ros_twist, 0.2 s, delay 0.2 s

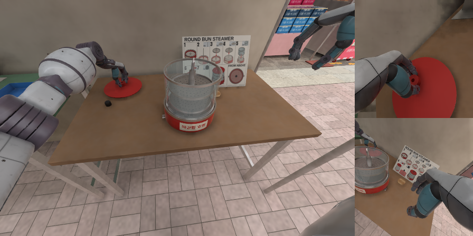R 496 -581 317, 1 17 -98, 100 -8 0, 54, tips 21 21 153, 34 95 155, 9 96 154. L 1074 26 42, 0 0 -100, -82 57 0, 32, tips 22 -31 153, 34 -82 154, 9 -84 154. Base. Camera 252 -30 489, 64 -26 -73, -37 -93 0

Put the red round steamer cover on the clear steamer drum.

right_twist: {linear: {x: 0.000, y: 0.000, z: 0.000}, angular: {x: 0.00, y: 0.00, z: 0.00}}
right_gripper: {position: 0.055}
right_thumb: {thumb_x: 0.000, thumb_y: 0.000, thumb_z: 0.000}
right_index: {index_x: 0.000, index_y: 0.000, index_z: 0.000}
right_middle: {middle_x: 0.000, middle_y: 0.000, middle_z: 0.000}
left_twist: {linear: {x: -0.013, y: -0.009, z: 0.085}, angular: {x: 0.00, y: 0.00, z: 0.00}}
left_gripper: {position: 0.017}
left_thumb: {thumb_x: 0.000, thumb_y: 0.000, thumb_z: 0.000}
left_index: {index_x: 0.000, index_y: 0.000, index_z: 0.000}
left_middle: {middle_x: 0.000, middle_y: 0.000, middle_z: 0.000}
cmd_vel: {linear: {x: 0.000, y: 0.000}, angular: {z: 0.00}}
